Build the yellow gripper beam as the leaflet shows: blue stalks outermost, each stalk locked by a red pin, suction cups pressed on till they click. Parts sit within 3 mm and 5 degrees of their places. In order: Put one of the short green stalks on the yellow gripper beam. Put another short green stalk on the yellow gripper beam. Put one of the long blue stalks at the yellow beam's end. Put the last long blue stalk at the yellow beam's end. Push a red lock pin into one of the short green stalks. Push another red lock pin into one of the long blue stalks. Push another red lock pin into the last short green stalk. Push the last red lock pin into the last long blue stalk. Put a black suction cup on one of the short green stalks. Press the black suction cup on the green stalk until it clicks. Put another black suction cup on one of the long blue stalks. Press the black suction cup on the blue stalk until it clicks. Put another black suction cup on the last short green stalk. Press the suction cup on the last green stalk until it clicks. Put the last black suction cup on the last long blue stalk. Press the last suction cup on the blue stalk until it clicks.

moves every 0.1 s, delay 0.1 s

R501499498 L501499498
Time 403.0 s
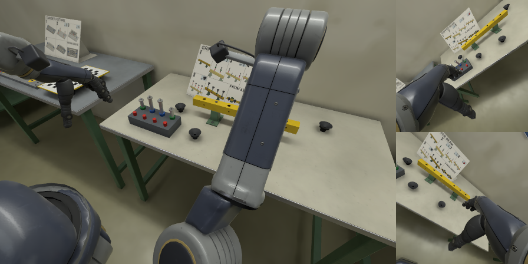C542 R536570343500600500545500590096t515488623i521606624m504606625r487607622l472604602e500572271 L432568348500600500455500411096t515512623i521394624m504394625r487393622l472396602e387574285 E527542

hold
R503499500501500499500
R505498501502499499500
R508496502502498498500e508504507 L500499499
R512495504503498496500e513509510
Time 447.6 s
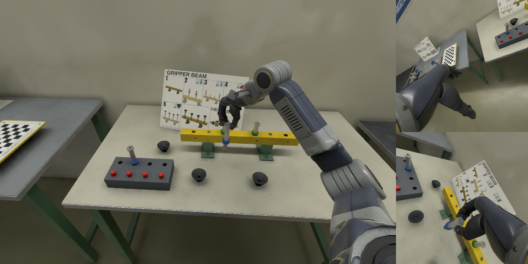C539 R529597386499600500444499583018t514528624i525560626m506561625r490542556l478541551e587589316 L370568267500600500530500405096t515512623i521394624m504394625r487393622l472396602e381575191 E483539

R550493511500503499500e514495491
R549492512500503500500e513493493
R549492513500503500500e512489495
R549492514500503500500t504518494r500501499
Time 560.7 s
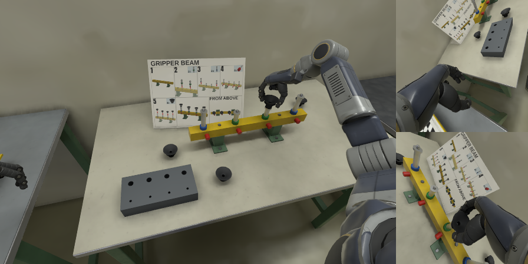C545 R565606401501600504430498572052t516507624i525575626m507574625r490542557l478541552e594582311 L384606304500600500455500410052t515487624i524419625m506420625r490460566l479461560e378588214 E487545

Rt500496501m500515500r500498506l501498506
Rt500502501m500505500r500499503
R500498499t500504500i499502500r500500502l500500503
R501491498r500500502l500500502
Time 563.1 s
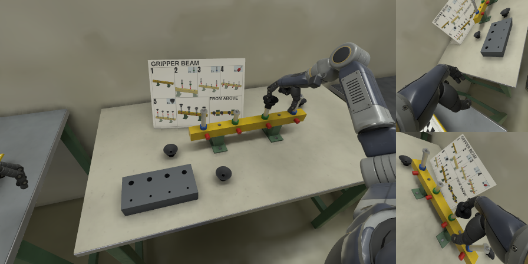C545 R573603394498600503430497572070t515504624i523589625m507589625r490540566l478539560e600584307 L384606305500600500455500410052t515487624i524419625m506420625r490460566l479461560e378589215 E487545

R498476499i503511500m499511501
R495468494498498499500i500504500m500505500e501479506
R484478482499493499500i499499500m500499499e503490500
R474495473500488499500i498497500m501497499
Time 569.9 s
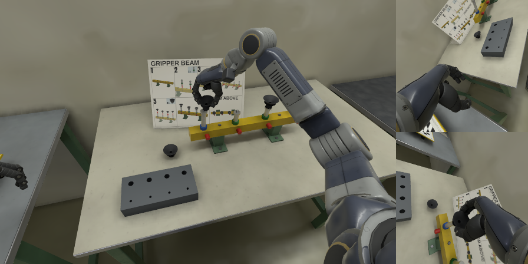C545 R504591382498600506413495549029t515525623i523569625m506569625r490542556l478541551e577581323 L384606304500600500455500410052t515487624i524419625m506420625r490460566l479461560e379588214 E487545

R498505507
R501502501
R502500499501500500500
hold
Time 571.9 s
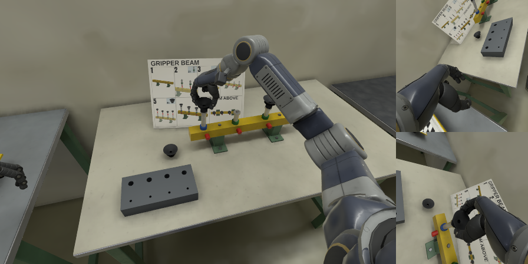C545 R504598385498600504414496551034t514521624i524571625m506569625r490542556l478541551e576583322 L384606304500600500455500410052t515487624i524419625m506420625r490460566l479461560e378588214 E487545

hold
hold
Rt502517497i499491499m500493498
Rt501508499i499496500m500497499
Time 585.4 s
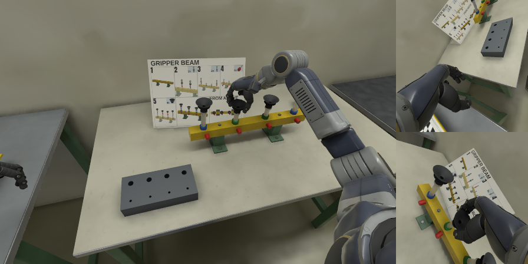C545 R535606392500600507430494571050t514513624i524578626m505578626r490543557l478541552e590590312 L384606304500600500455500410052t515487624i524419625m506420625r490460566l479461560e378588214 E487545

Rt501495500r500497504l501499505
Rr500497504
R500495499r500499505l501499504
R501488500499500500500l500500502
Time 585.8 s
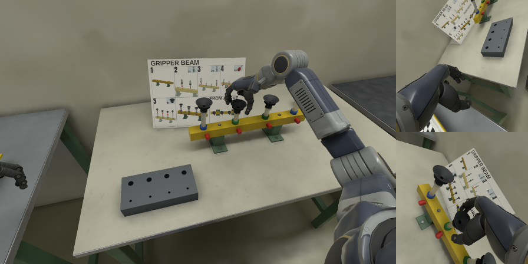C545 R535605392500600507430494571067t515506624i524588626m506588626r490540563l479539558e590589312 L384606304500600500455500410052t515487624i524419625m506420625r490460566l479461560e378588214 E487545

R502482499497500500500r500500502l500500501
R503479497497500500500r500500501
R507483493497500500500
R514491486497500500500
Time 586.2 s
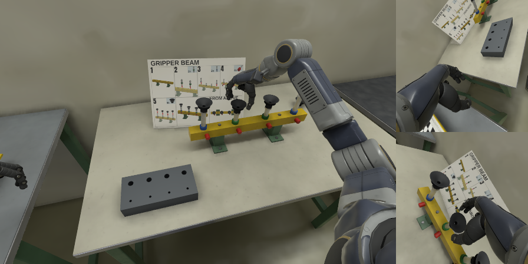C545 R535598392500600504430497572067t515506624i524588626m506588626r490540566l479539559e590584314 L384606304500600500455500410052t515487624i524419625m506420625r490460566l479461560e378588214 E487545

R517500483498500500500
R514508486498500500500e510506489
R509513491
R504514496
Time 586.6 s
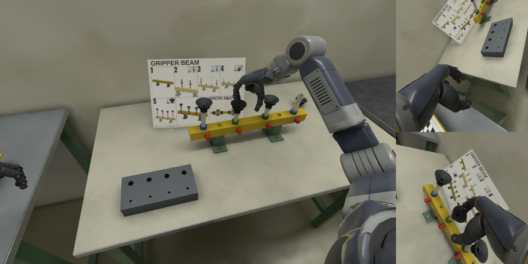C545 R541599386500600500430500572067t515506624i524588626m506588626r490540566l479539559e594587310 L384606304500600500455500410052t515487624i524419625m506420625r490460566l479461560e378588214 E487545

R500512498
R500509499
R501507499
R501510499
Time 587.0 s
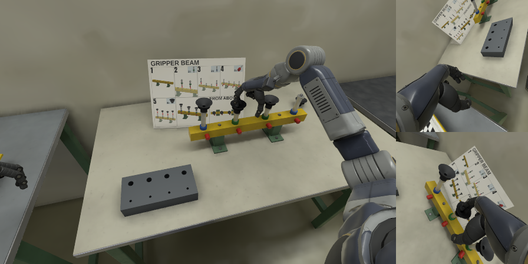C545 R542603386499600501430499572067t515506624i523587625m506588625r490540566l479539559e594590309 L384606304500600500455500410052t515487624i524419625m506420625r490460566l479461560e378588214 E487545

R500513499
R500515499
R501516499m500500501
hold
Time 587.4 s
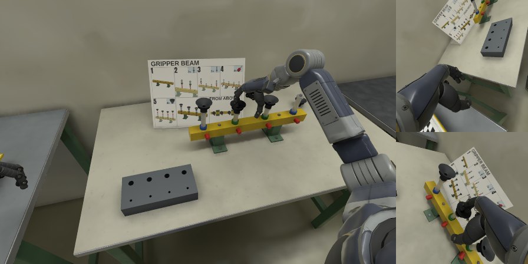C545 R542604387498600503431496572066t515506624i523587625m507588625r490540566l479539559e594591309 L384606305500600500455500410052t515487624i524419625m506420625r490460566l479461560e378589215 E487545

Ri502501500
hold
hold
R501503499t500492500i502510500m499509501
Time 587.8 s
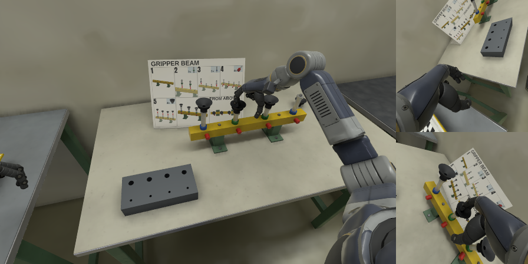C545 R542604387497600504431495572066t515506624i523587625m507587624r490540566l479539559e594592308 L384606305500600500455500410052t515487624i524419625m506420625r490460566l479461560e378589215 E487545

R501492499i502512500m499511502
R499480499i502512500m498511501
R500471499i500504500m499506500e501477510
R500469497i499498500m500499499
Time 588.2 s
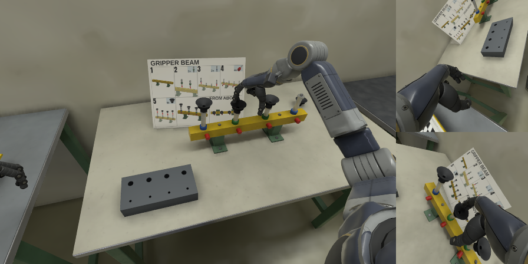C545 R542597385500600500430499572087t515498624i525600625m505600626r490540566l479539559e594585310 L384606304500600500455500410052t515487624i524419625m506420625r490460566l479461560e378588213 E487545

R500473497i499496500m501497499
R500484499i499497500m501497500
R501495500
hold
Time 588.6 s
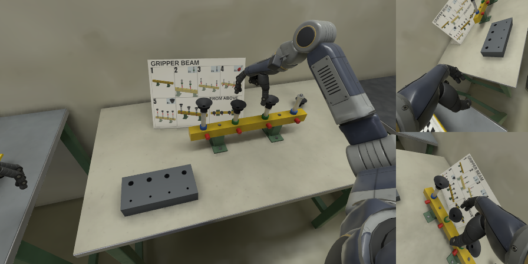C545 R542589385500600500430500572083t515498624i524596625m506596625r490540566l479539559e594580313 L384606304500600500455500410052t515487624i524419625m506420625r490460566l479461560e378588214 E487545

hold
hold
hold
hold
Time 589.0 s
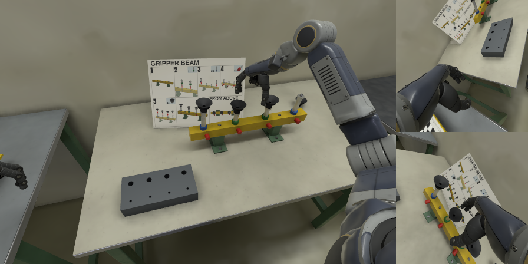C545 R542590385500600500430500572083t515498624i524596625m507596625r490540566l479539559e594581312 L384606304500600500455500410052t515487624i524419625m506420625r490460566l479461560e378588214 E487545

R500500498
hold
R501500499
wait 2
B501498500
B503491500
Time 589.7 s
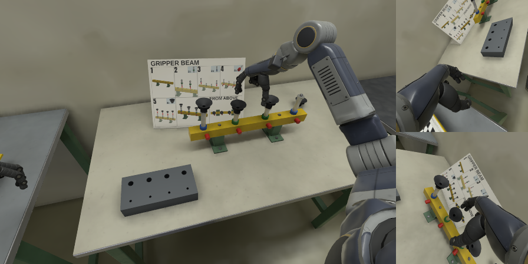C545 R542590385500600500430500572083t515498624i524596625m507596625r490540566l479539559e594581312 L384606304500600500455500410052t515487624i524419625m506420625r490460566l479461560e378588214 E487545

B506482500
B509472500
B512463500
B515455500
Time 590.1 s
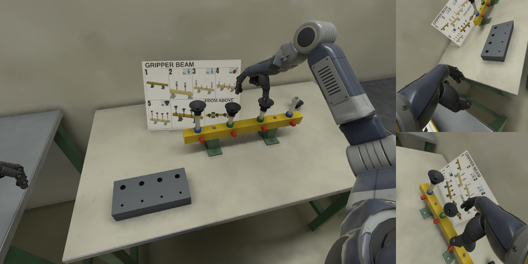C545 R543590386500600500430500572083t515498624i524596625m507596625r490540566l479539559e595581313 L385606305501600500455500410052t515487624i524419625m506420625r490460566l479461560e379588215 E487545

B518449500
B519444500
B520440500
B521437500
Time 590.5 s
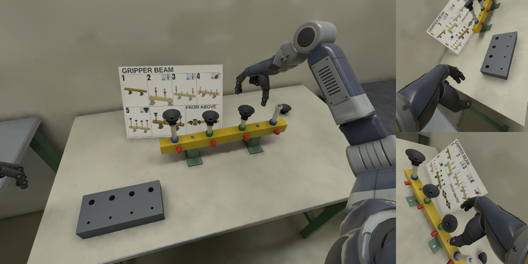C545 R542590385500600500430500572083t515498624i524596625m507596625r490540566l479539559e594581312 L385606304500600500455500411052t515487624i524419625m506420625r490460566l479461560e379588214 E487545

B521436500
B521437500
B520440500
B519443500
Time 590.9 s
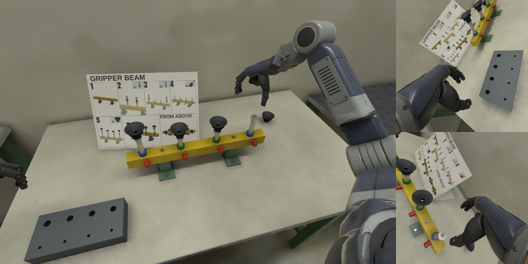C545 R542590385500600500430500572083t515498624i524596625m507596625r490540566l479539559e593581312 L384606304500600500455500410052t515487624i524419625m506420625r490460566l479461560e378588213 E487545

B517448500
B515455500
B513462500
B510470500
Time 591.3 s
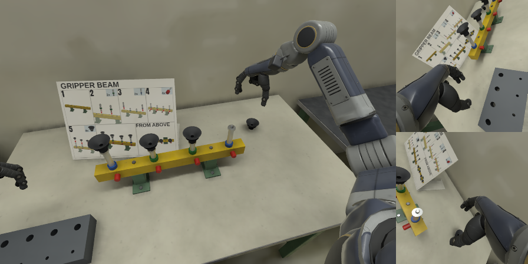C545 R542590385500600500430500572083t515498624i524596625m507596625r490540566l479539559e593581312 L384606304500600500455500410052t515487624i524419625m506420625r490460566l479461560e377588213 E487545

B507480500
B504490500
hold
hold
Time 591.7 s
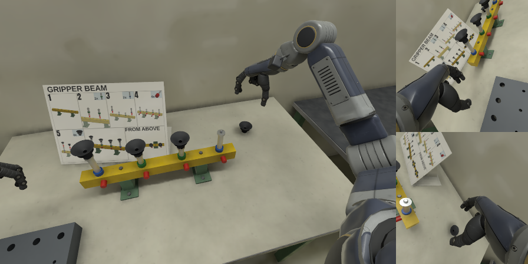C545 R541590385500600500430500572083t515498624i524596625m507596625r490540566l479539559e593581312 L384606304500600500455500410052t515487624i524419625m506420625r490460566l479461560e378588213 E487545

hold
hold
hold
hold
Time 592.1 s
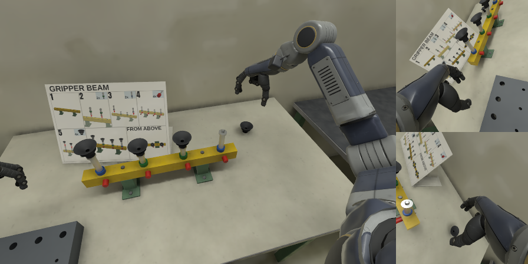C545 R542590385500600500430500572083t515498624i524596625m507596625r490540566l479539559e594581312 L384606304500600500455500410052t515487624i524419625m506420625r490460566l479461560e378588214 E487545

hold
hold
R503510505500504500500
R506522512500508500500
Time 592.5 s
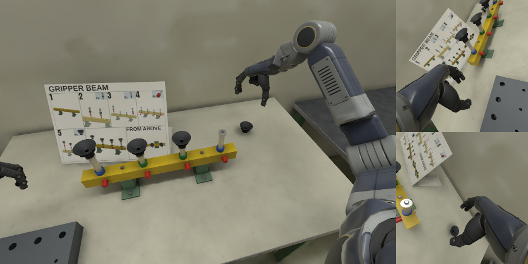C545 R542592386500600500432500573083t515498624i524596625m507596625r490540566l479539559e594582312 L384606304500600500455500410052t515487624i524419625m506420625r490460566l479461560e378588214 E487545

R509532517500512500500
R510538521500514500500
R511541522501515500500
R511542522501515500500e495514497
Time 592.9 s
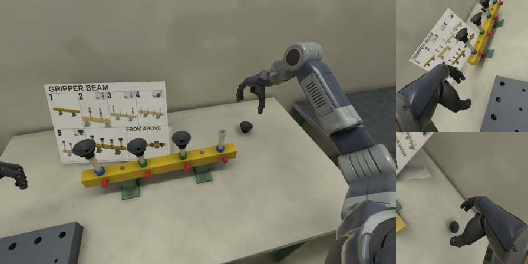C545 R546608395500600500448500585083t515498624i524596625m507596625r490540566l479539559e591589311 L384606304500600500455500410052t515487624i524419625m506420625r490460566l479461560e378588214 E487545

R510542522500515500500
R510541521501515500500
R509539519501513499500
R508537517501511499500
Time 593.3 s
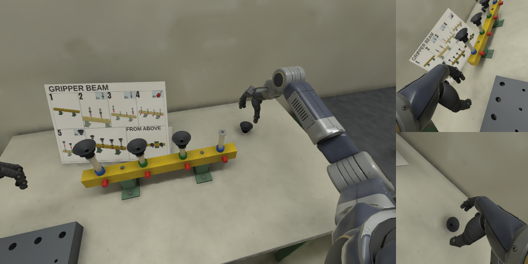C545 R550626405500600499468501595083t515498624i524596625m507596625r490540566l479539559e587594311 L384606304500600500455500410052t515487624i524419625m506420625r490460566l479461560e378588214 E487545

R506531511501508500500
R503524505501504500500
R502513502501502500500
hold
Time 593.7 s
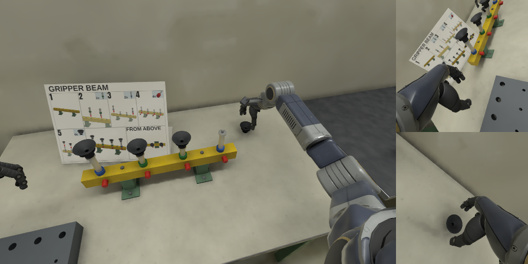C545 R552637408500600500475500597083t515498624i524596625m507596625r490540566l479539559e585598310 L384606304500600500455500410052t515487624i524419625m506420625r490460566l479461560e378588214 E487545

R500499499
R500499499500500500500
R500501499t500505500i500495500m500496500
R500509499i500494500m500495500
R500518498t500505500i500494500m500495500
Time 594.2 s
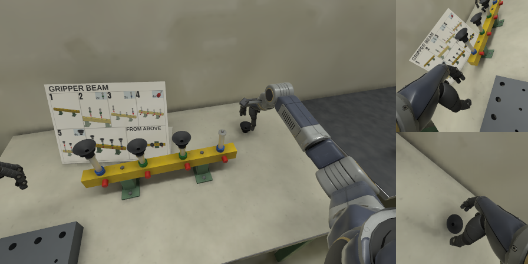C545 R552638408500600500475500597078t515500624i524593625m506594625r490540566l479539559e584599310 L384606304500600500455500410052t515487624i524419625m506420625r490460566l479461560e378588214 E487545

R500520498t500505500i500494500m500495500e498504498
R500517499t499505500i500494500m500495500
R501510499t499505500i500494500m500495500
Rt500505500i500495500m500495500
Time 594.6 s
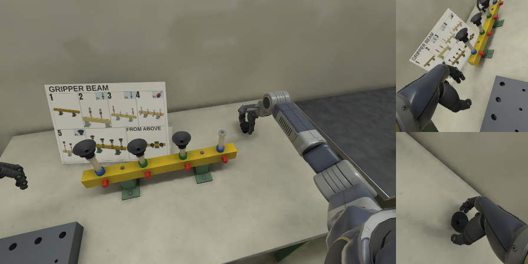C545 R552646408500600500476500597064t515506624i524585625m506587625r490540566l479539559e583601309 L384606304500600500455500410052t515487624i524419625m506420625r490460566l479461560e378589214 E487545

Rt500504500i500495500m500495500
Rt500504500i500495500m500495500
Rt500504500i500495500m500495500
Rt500504500i500495500m500495500
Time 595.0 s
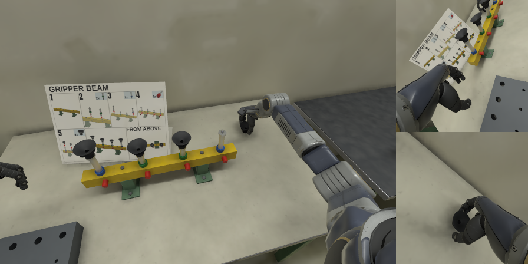C545 R552646408500600500475500597053t515512624i524578625m506581626r490540566l479539559e583601309 L384606304500600500455500410052t515487624i524419625m506420625r490460566l479461560e378589214 E487545

Rt500504500i500495500m500495500
Rt500504500i500495500m500494500
Rt500499500i500495500m500494500
Rt500499500i500501500m500494500
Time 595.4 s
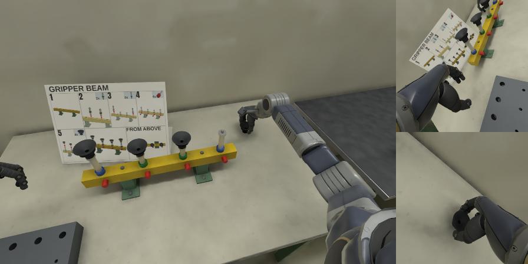C545 R552646408500600500475500597044t515515624i524573625m506574626r490540566l479539559e583601309 L384606304500600500455500410052t515487624i524419625m506420625r490460566l479461560e378589214 E487545

Rm500494500
Rm500494500
Rt501506500i500497500m500498499
Rt501514499i499493499m500497498r500501498l500500498
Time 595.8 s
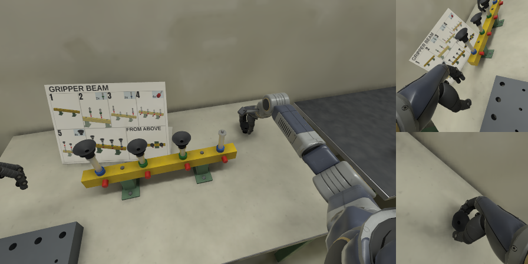C545 R552646408500600500475500597044t515513624i524574625m506569626r490540566l479539559e583601309 L384606304500600500455500410052t515487624i524419625m506420625r490460566l479461560e378589214 E487545

Rt501520497i499490498m500494497r500500497l501500497
Rm499491496r500500497
Rt500511498i500493499m499491497r500500497l501501497
Rt500508499m500491498r500500497
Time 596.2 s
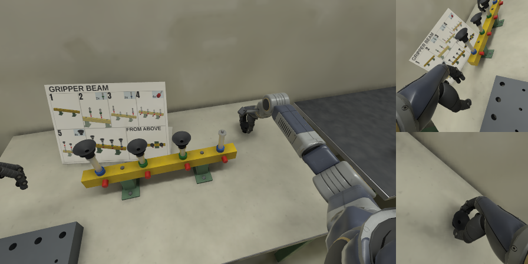C545 R552646408500600500475500597033t515520624i523569624m506569625r490540563l479539557e583601309 L384606304500600500455500410052t515487624i524419625m506420625r490460566l479461560e378589214 E487545

R500497499r500500497l500500498
R499488497t500509499m500493498r500500497l500500498
R497478493l500500498
R491471486r500501497l500501498
